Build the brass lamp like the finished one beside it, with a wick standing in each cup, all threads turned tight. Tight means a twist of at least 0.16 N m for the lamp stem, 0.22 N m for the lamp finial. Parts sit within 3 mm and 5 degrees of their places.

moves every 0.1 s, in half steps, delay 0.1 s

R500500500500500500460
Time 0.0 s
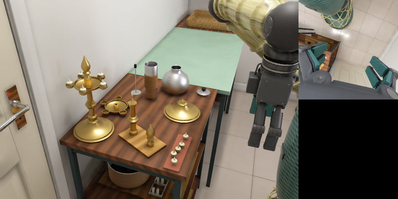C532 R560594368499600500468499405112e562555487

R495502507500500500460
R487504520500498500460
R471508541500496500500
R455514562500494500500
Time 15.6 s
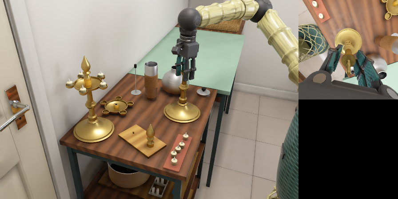C532 R536630508500600500445500584043e630583582

R500500500500394500500
R499500498500394500500e490526507
R499500498500396500500
R500500500499396498500
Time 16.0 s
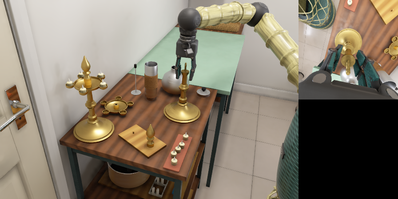C532 R536630508500600500402500519043e627589584

R502498499499396498500
R501500497500394500500e490526507
R499500498498394501500
R500502500499394498500
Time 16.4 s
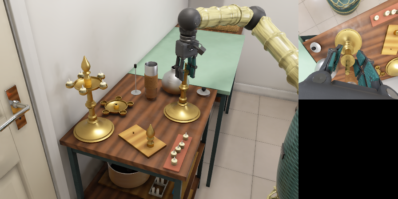C532 R536630508500600500417500444043e625594585

R500500500499394498500
R498500496500396500500e488524503
R499500498500396500500
R500500500500416500500
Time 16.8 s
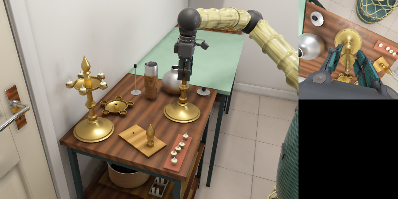C532 R536630508500600500482500402043e623598586

R499498498500442500500
R501498497500468500500
hold
R500500500
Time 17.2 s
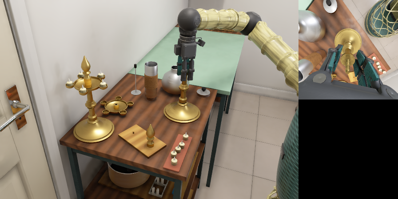C532 R536630508500600500520500402043e622601586

hold
hold
hold
R502500499500524500477
R502500499500550500500
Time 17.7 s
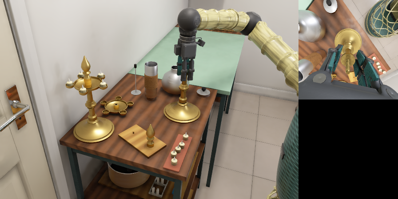C532 R536630508500600500518500402043e622601586

R499498498500576500500e504490498
R499498498500594500500
R499498498500602500500
R499498498502606499500
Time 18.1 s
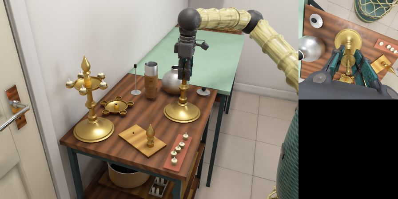C532 R536631508500600500459500409030e624598586

R499498498502606499500e507480496
R499498498503606501500
R499498498502606499500
R499498498502606499500e506478495
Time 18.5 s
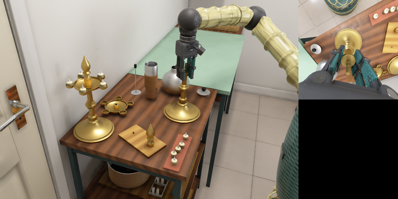C532 R536631508500600500406500465030e626594585

R499498498502606499500
R499498498502606499500
R499498498502606499500e508478494
R499498498500606500500
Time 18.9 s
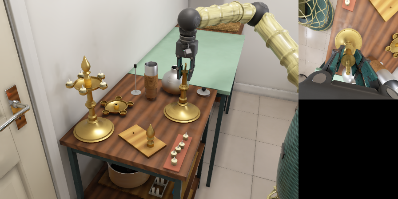C532 R536631508500600500410500543030e628588584

R499498498501606502500
R499498498503606501500
R499498498502606499500e507476492
R499498498503604501500
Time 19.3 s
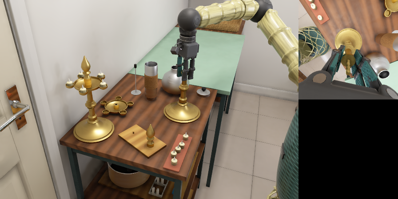C532 R536631508500600499468501595030e630583582

R499498498503604501500
R499498498503606501500e507472488
R499498498502606499500
R500498500502606499500
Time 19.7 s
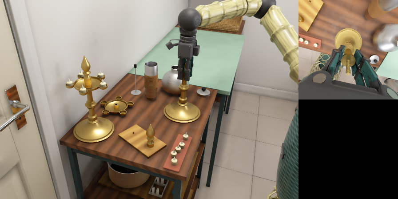C532 R536631508500600499545501589030e632578580

R500498500502604499500e508470485
R500498500502604499500
R500498500502604499500
R500498500504606498500e506464479
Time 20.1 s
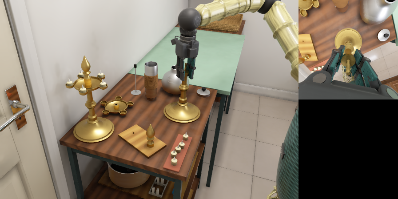C532 R536631508499600499595501531030e634572577

R500498500502606499500
R500498500502594499500
R500498500502580499500
R500498500500552500500e504484489
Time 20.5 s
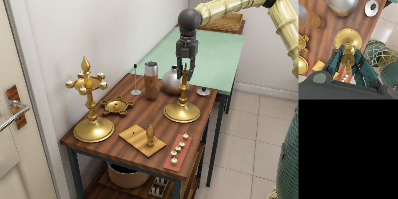C532 R536631508500600500594500465030e636564573

R500498500500520500500
hold
hold
R500498500500476500513
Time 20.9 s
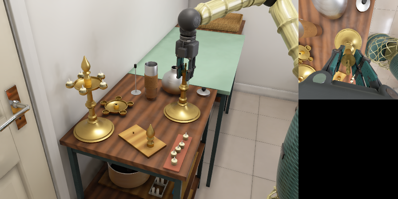C532 R536631508500600500583500445030e637562572

R499498498500450500500
R499498498500424500500
R499500498499404498500e488536521
R500500500499396498500
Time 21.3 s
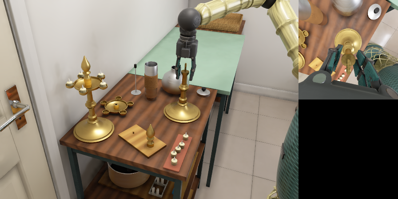C532 R536631508500600500599500485043e636565573

R500502500500396500500
R501500497500396500500e489536519
R501500497499394498500
R500502500499394498500
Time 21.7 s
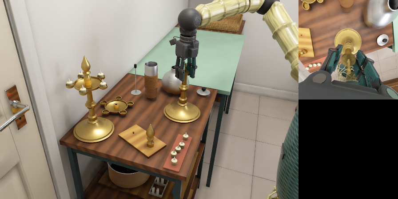C532 R536631508500600500586500552043e633573578

R499500498498396501500
R501498497498396501500
R500500500499394498500e488532512
R500500500499396498500
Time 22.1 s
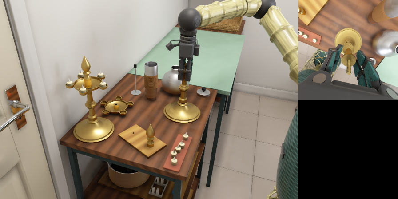C532 R536631508500600500523500597043e632578580

R499500498500396500500
R501498497500394500500
R501500497499394498500e487530511
R499500498499394498500
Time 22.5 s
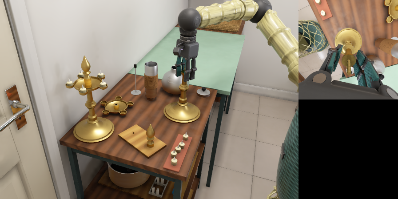C532 R536630508500600500439500579043e629584582

R498502501498394501500
R499500498498396501500
R501500497499396498500
R499500498499396498500e487526506
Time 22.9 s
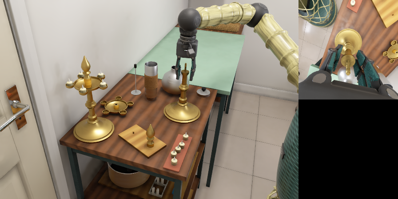C532 R536631508500600500401500511043e627590584

R500498500500394500500
R500500500500394500500
R499500498500396500500
R499500498500396500500e489526505
